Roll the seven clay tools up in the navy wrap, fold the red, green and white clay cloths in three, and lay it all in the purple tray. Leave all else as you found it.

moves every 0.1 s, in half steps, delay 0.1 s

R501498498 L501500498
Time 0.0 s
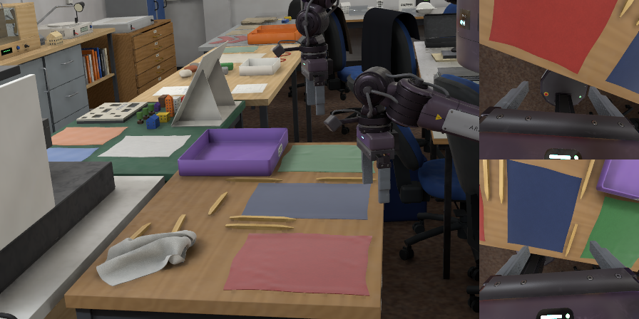C517 R537601682500600500491500600110e584487721 L556624585500600500491500600110e638600564

B503498498
B510494491
L500498500 B520489483
R497502503 B529483475
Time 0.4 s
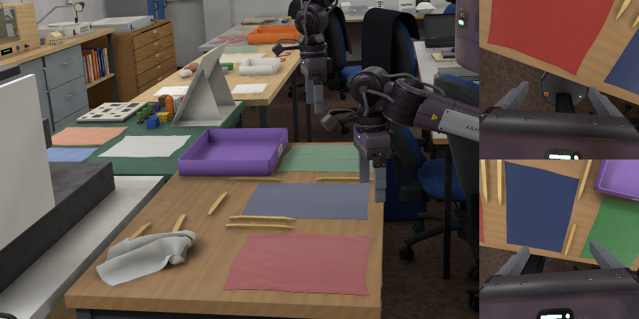C517 R536601685500600500493500600110e583487722 L554624588500600500493500600110e636600565

B537478469
B543475464
B546473461
B546472460
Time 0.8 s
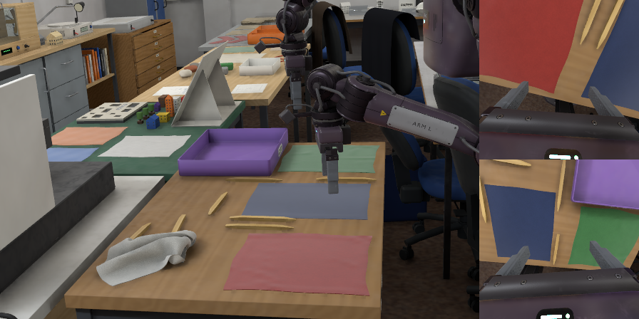C517 R523602708500600500505500600110e575487740 L529624610500600500504500600110e608600577

B545472461
B543474463
B538477467
B531482473
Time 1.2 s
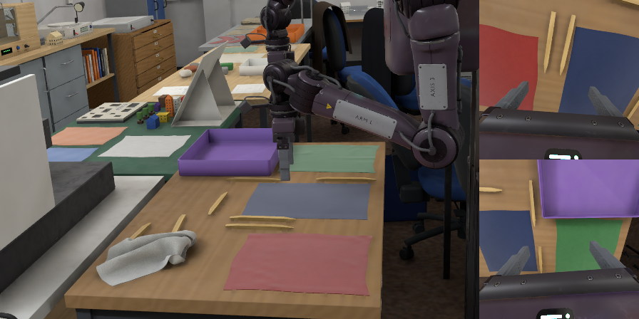C517 R516601729500600500515500599110e571487754 L512624631500600500515500599110e590600589

B522487481
B513493489
hold
hold
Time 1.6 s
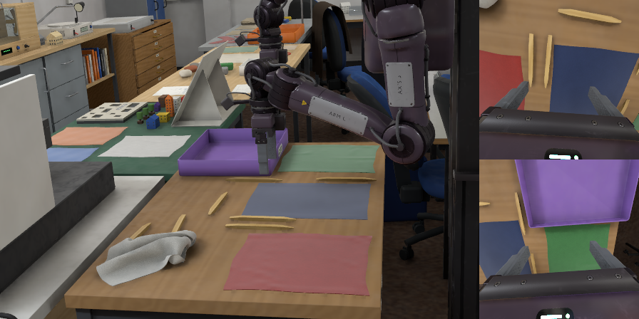C517 R513601740500600500520500598110e570487763 L504624642500600500520500598110e577600597

hold
hold
hold
hold
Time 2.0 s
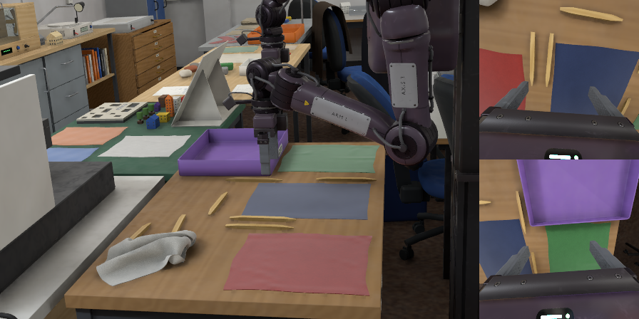C517 R513601739500600500520500598110e569487763 L505624641500600500520500598110e577600597

hold
hold
hold
hold
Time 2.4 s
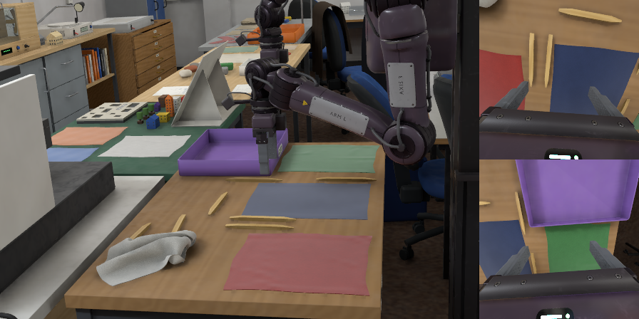C517 R513601739500600500520500598110e569487763 L505624641500600500520500598110e577600597

E506502
E526508
E553516
E572521
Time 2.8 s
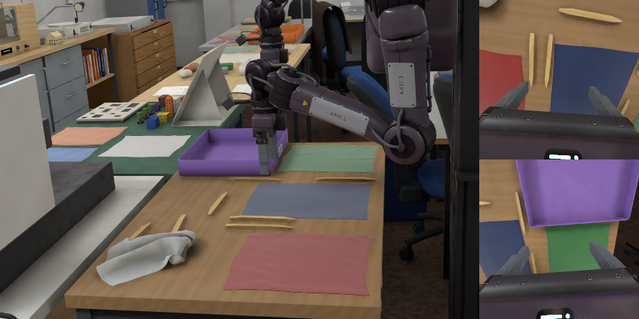C517 R513601740500600500520500598110e569487763 L504624641500600500520500598110e577600597

E571521
E549514
hold
hold
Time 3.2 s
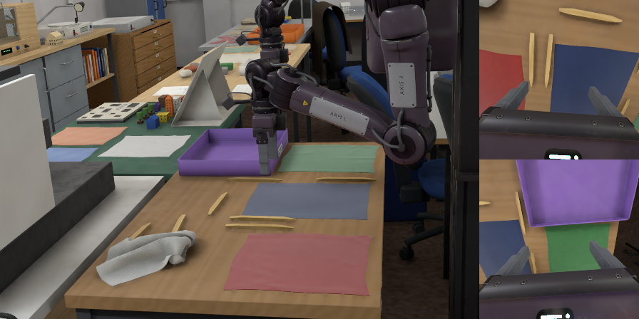C517 R513601739500600500520500598110e569487763 L505624641500600500520500598110e577600597

hold
hold
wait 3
Le500498512
Le506498521
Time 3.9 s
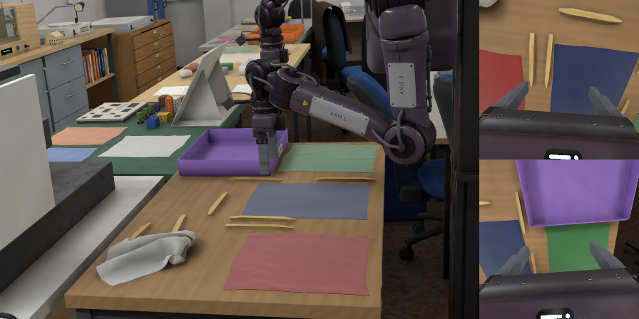C517 R513601739500600500520500598110e569487763 L504624641500600500520500598110e577600598

L502500498500500500468e507498525
L502500498e504498518
L501504494
L497514484
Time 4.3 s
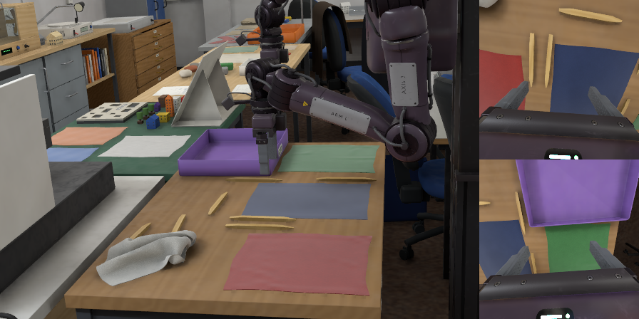C517 R513601740500600500520500598110e569487763 L504624641500600500520500598096e579599601

L490524471500502500500e506500501
L484536460500504500500e510498508
L484540460e508498509
L502500498e496500501
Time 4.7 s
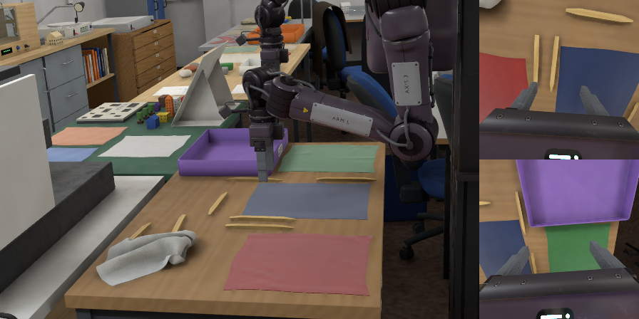C517 R513601739500600500520500598110e569487763 L502631635501600500521500598078e581599602

L509480515
hold
hold
hold
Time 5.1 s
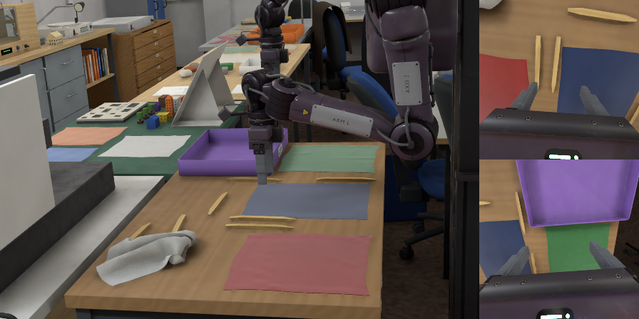C517 R513601740500600500520500598110e569487763 L502629636500600499521501598078e580599602

L501500496500500500496
L501502496
L499504494
L497512486
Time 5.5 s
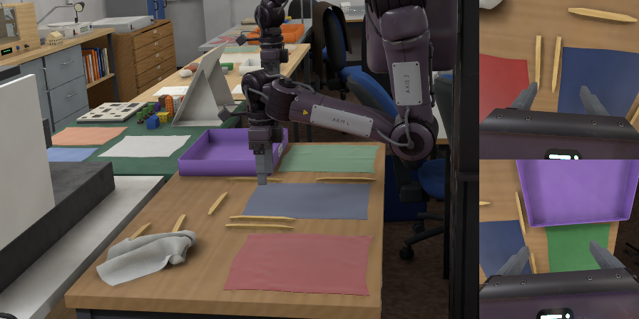C517 R513601739500600500520500598110e569487763 L502630636501600499521501598074e580599602

L494522479
L491532473502502500500
L490536469
L490540471500502502500
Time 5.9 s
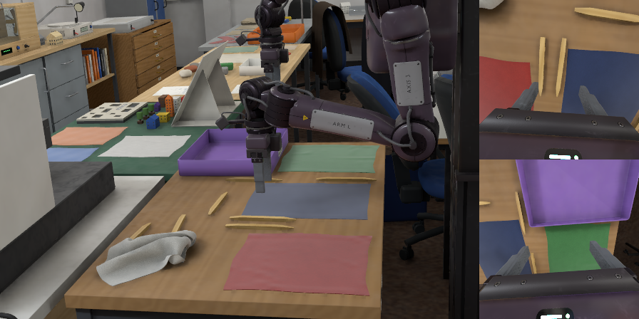C517 R513601739500600500520500598110e569487763 L500636631501600500522500598074e581599600

L494544479500502502500
L497548486
L498548492
L499542496
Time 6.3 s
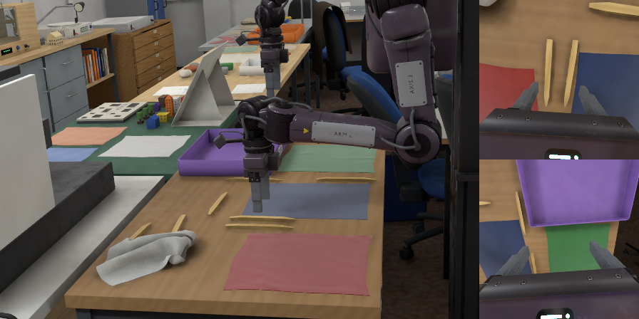C517 R513601739500600500520500598110e569487763 L499644628500600500523500597074e581600596

L500534500
L502520500
L502508498
L502502498
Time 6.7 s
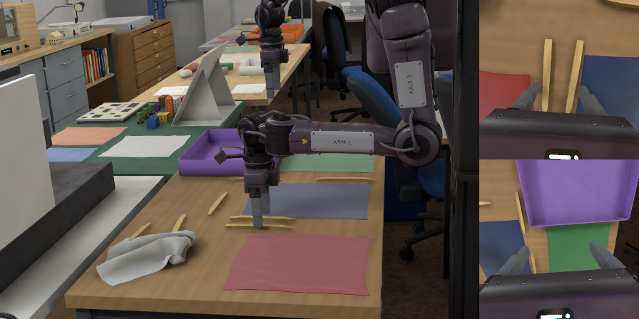C517 R513601739500600500520500598110e569487763 L498652627500600500523500597074e580600592

hold
L502500498
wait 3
L504498497
L503498495
hold
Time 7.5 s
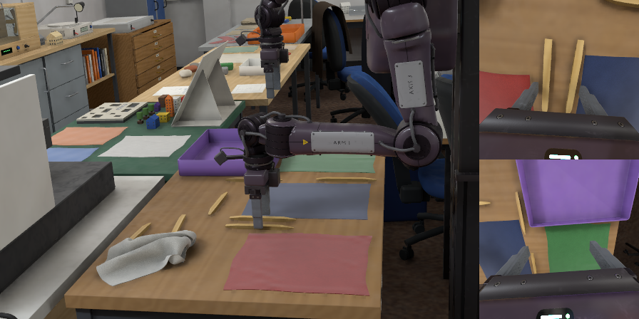C517 R513601739500600500520500598110e569487763 L498653627500600500523500597074e580600592

hold
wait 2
L502502498
L502504498
L502506498
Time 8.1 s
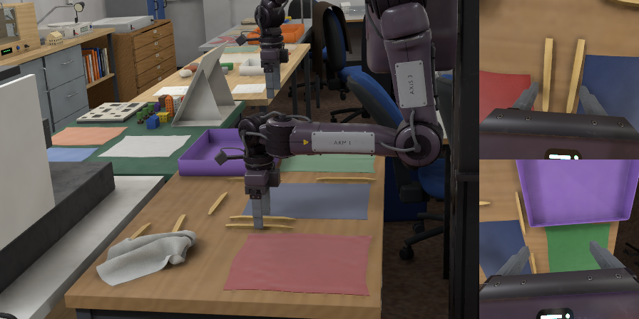C517 R513601740500600500520500598110e569487763 L499653627500600500523500597074e581600592

L502506498
L502504498
L502504500
L502504500
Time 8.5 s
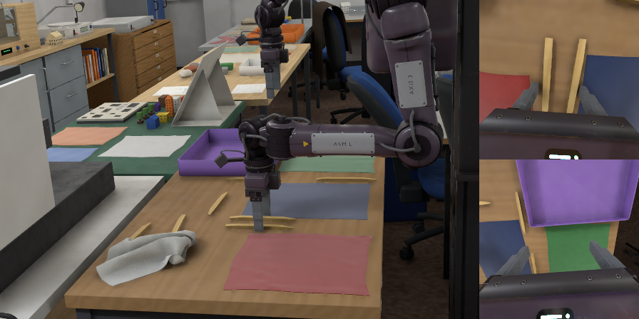C517 R513601739500600500520500598110e569487763 L499654627500600500523500597074e580600591

L500504498
L502506498
L502508498
L500500498500500500500
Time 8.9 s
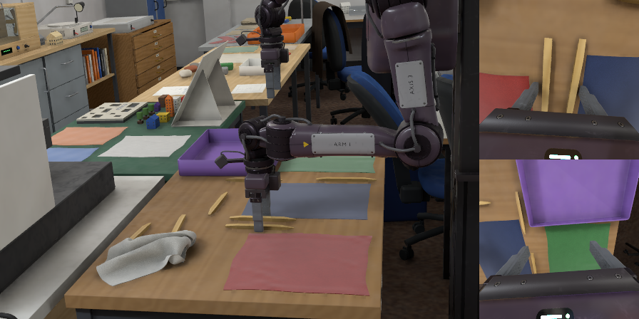C517 R513601739500600500520500598110e569487763 L499655627500600500523500597074e580600592

hold
hold
hold
L504500497
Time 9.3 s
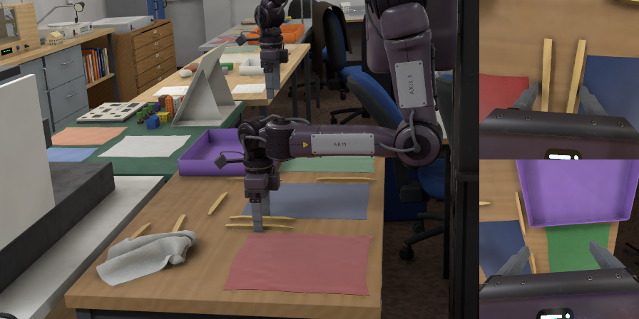C517 R513601740500600500520500598110e569487763 L498655627500600501523499597074e580600592

hold
hold
L502498498
L502496498498502500495
hold
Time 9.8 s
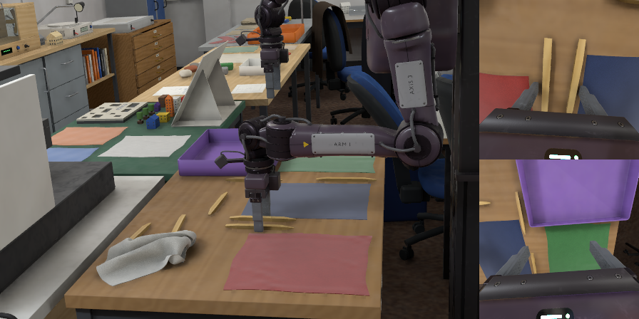C517 R513601740500600500520500598110e569487763 L499654627500600500523500597074e580600591

hold
hold
L502498500500500500495
hold
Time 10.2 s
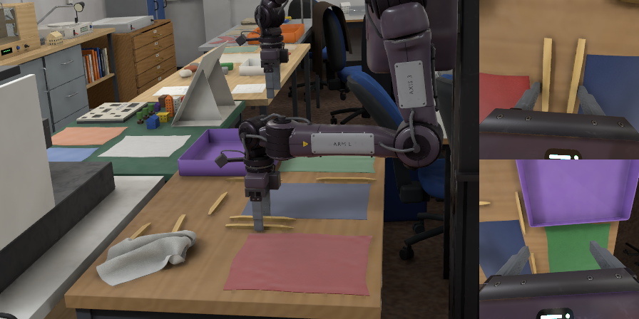C517 R513601739500600500520500598110e569487763 L499654627500600499524501597064e580600591

hold
L500500498500500500495
hold
L502500498500500500495
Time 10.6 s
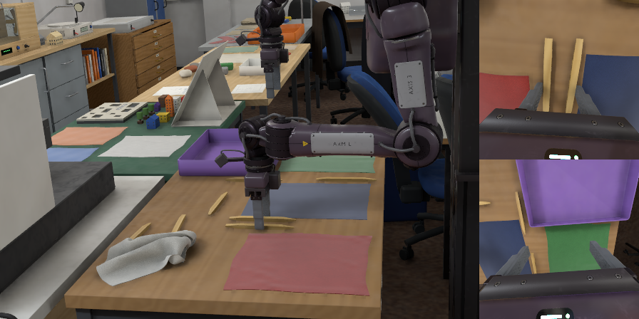C517 R513601739500600500520500598110e569487763 L498654627500600499524501597059e580600591

hold
L502498498502500500495
hold
L502500498500500500495
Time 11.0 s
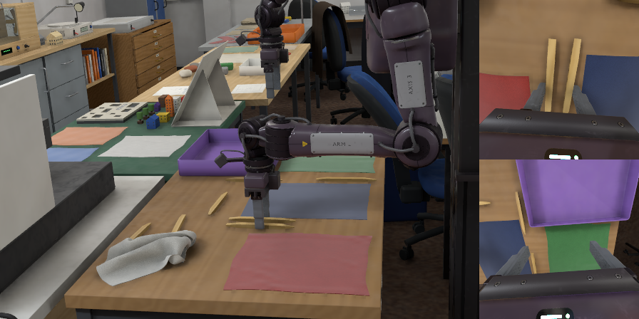C517 R513601739500600500520500598110e569487763 L498654627500600500524500597049e580600592

L502500498
hold
L502498498500500502495
hold
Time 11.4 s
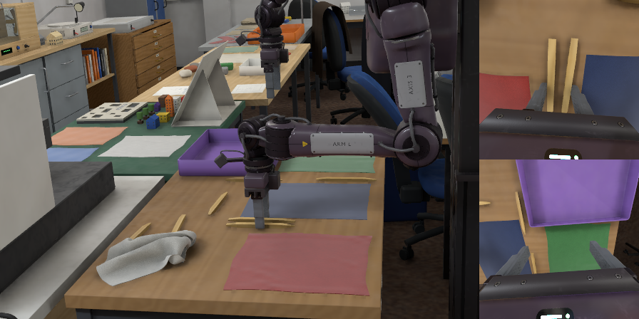C517 R513601739500600500520500598110e569487763 L498654627500600500524500597039e580600591

L502500498500500500495
hold
L502500500500500500497
L502498500500500500495
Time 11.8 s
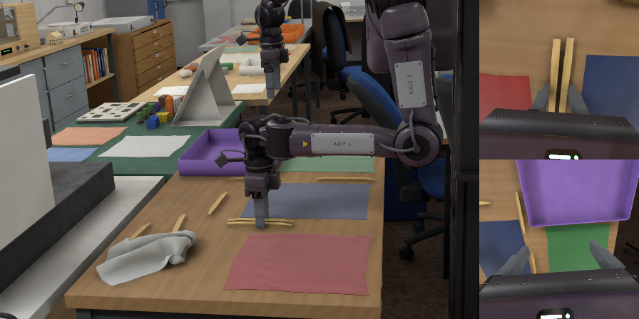C517 R513601739500600500520500598110e569487763 L498654627500600499524501597034e580600591

L502498498500500500495
L502498498500500500495
L502500498500500500495
hold
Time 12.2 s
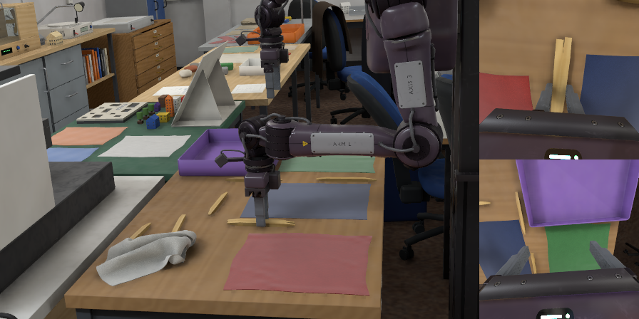C517 R513601739500600500520500598110e569487763 L499654627500600499524501597024e580600591

L502500498502500500495
hold
hold
hold
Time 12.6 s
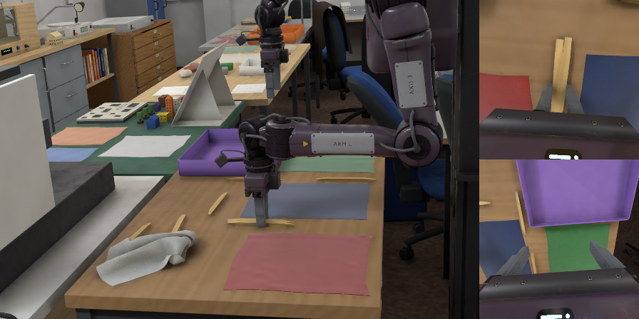C517 R513601739500600500520500598110e569487763 L499654627500600500524500597023e580600592

hold
hold
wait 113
L502496498
L502488500500498500500
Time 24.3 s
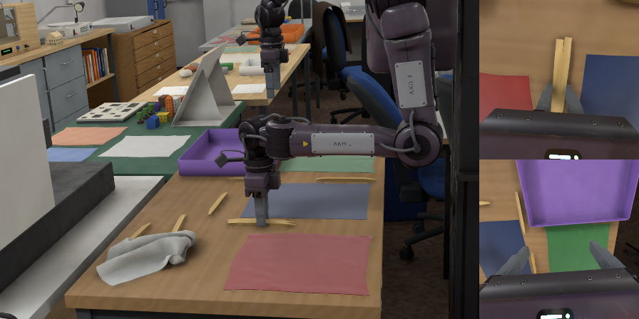C517 R513601739500600500520500598110e569487763 L499654627500600500524500597023e580600592

L502476502500496500500
L505468505500492500500
L509472513500482500500
L512480518500474500500
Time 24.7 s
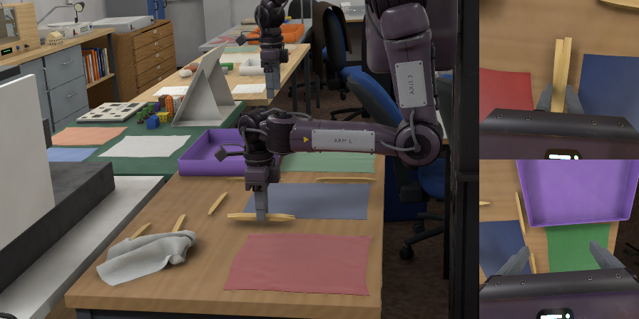C517 R513601739500600500520500598110e569487763 L499649628500600500519500598023e581600593

L515488522500470500500
L517494523500468500500
L517498523500466500500
L517498523500466502500
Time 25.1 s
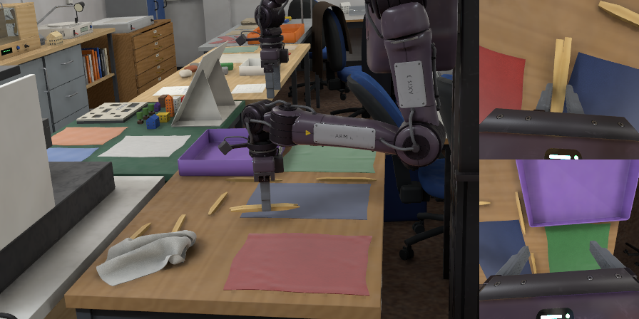C517 R513601740500600500520500598110e569487763 L502647633500600499499501600023e581600592

L515496525500466502500
L515496525502466500500
L515496525502466500500
L515496525500466500500
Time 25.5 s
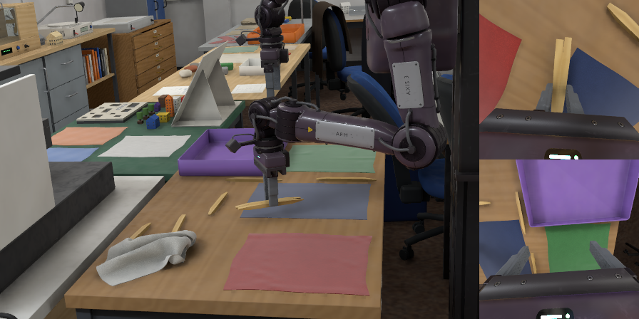C517 R513601739500600500520500598110e569487763 L505646639500600500472500596023e580600589

L517496523500466500500
L517496523500466500500
L517496523500466500500
L515496524500466500500
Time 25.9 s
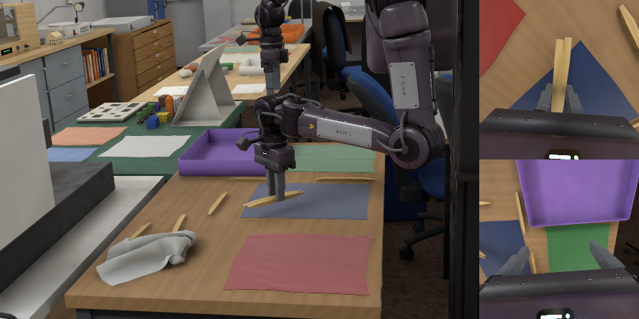C517 R513601739500600500520500598110e569487763 L509645645500600499445501583023e577600587

L515496524502466502500
L517498525502466502500
L517498525500466500500
L515496524500466500500
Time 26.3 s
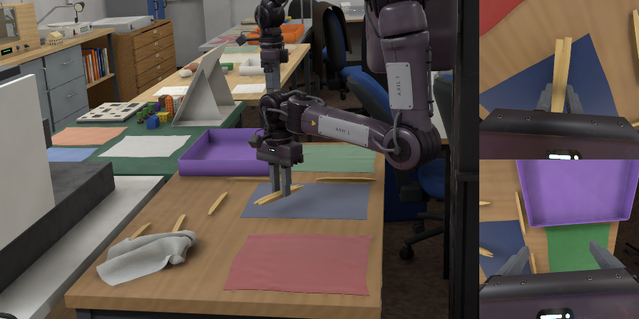C517 R513601740500600500520500598110e569487763 L512645651500600500427500568023e575600586

L515498525500466500500
L518500527500466500500
L520502527500466500500
L520508529502466500500
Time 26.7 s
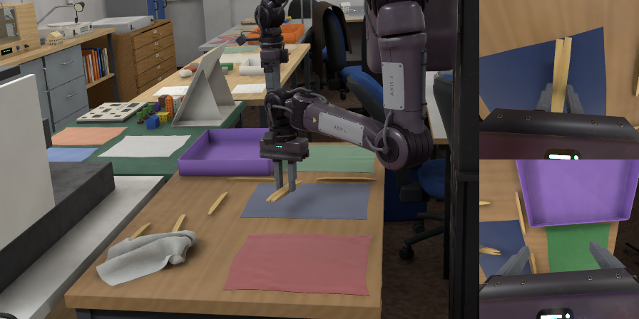C517 R513601740500600500520500598110e569487763 L515645658500600499410500544023e570600587

L518512529502470500500
L517516525500474500500
L514520518500482502500
L508522509500490502500
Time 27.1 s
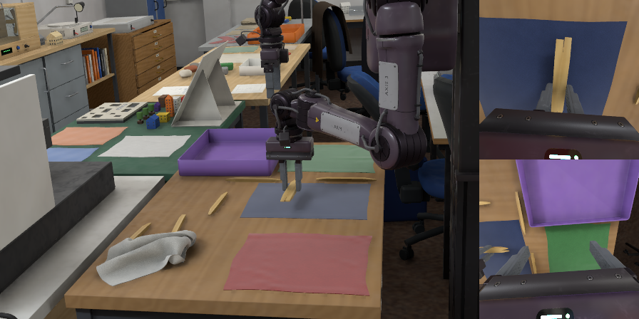C517 R513601740500600500520500598110e569487763 L519648664500600499403500523023e568600589

L505522503
L502518500
L502512498502500500500
L502506498
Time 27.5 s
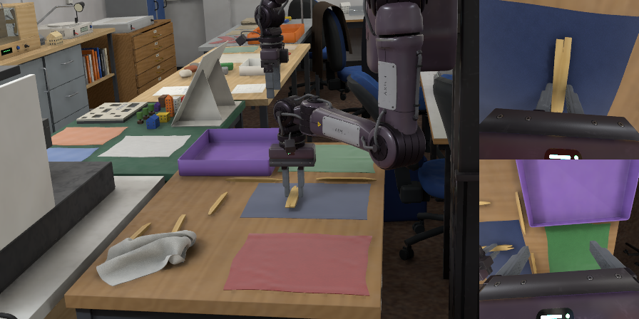C517 R513601739500600500520500598110e569487763 L520653665500600499402500520023e569600589

hold
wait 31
L502498498500500500514
L502498498500500500511
hold
